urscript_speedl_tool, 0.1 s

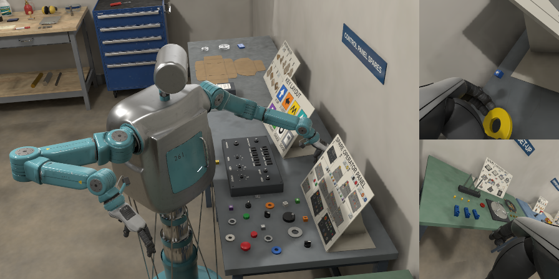R -276 985 1013, 0 100 0, 76 0 -65, 96, tips 15 -12 123, 21 106 124, 4 106 125. L 469 1268 1767, 0 100 0, -97 0 23, 50, tips 15 -13 124, 24 -77 126, 7 -78 126. Base. Camera 1304, -3 53 85, 100 6 0

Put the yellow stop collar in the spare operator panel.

speedl(in_tool([0.000, 0.000, 0.000, 0.00, 0.00, 0.00]), a=5) # right
rq_move(0) # right
set_thumb([0.000, 0.000, 0.000]) # right
set_index([0.000, 0.000, 0.000]) # right
set_middle([0.000, 0.000, 0.000]) # right
speedl(in_tool([-0.003, 0.089, -0.044, -0.03, 0.01, 0.32]), a=5) # left
rq_move(162) # left
set_thumb([0.000, 0.000, 0.000]) # left
set_index([0.000, 0.000, 0.000]) # left
set_middle([0.000, 0.000, 0.000]) # left
set_base([0.000, 0.000, 0.00])
